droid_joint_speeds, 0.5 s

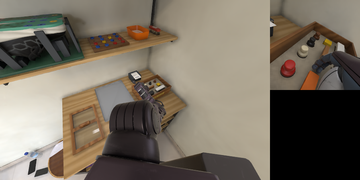R joints -25 28 57 71 -1 -67 98, 48 -667 77, 16 -20 -97, -78 -62 0, 57, tips 13 4 104, 20 74 106, 6 74 105, -8 34 55, -18 33 49. Torso joints 896. Base. Head -83 49. Camera 58 -82 755, 8 -65 -75, -99 -12 0

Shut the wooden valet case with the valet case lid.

[-0.15, -0.10, 0.03, 0.77, 0.12, -0.48, -0.13, 0.51, 0.000, 0.020, 0.000, 0.000, -0.023, 0.001, 0.000, -0.023, 0.000, 0.000, 0.000, 0.000, -0.001, 0.000, 0.003, -0.001, 0.000, 0.000, 0.000, 0.00, 0.00]
